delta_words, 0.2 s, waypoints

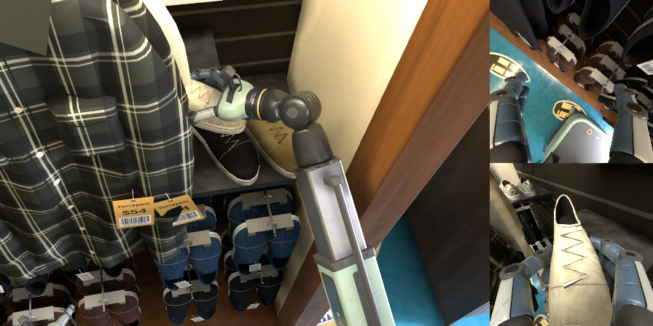R -57 905 653, -85 37 37, 40 0 92, 51, tips 0 -33 145, 12 31 147, -12 39 147. L -412 1504 320, -24 89 39, 67 -14 73, 126, tips 0 75 145, 12 -74 147, -12 -74 147. Camera 2346, 6 87 48, 100 -6 0

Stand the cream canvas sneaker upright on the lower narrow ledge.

R left 24 down 2 away 31 ccw 1 tipleft 1 close 15t500513497i500489498m500492499 L right 0
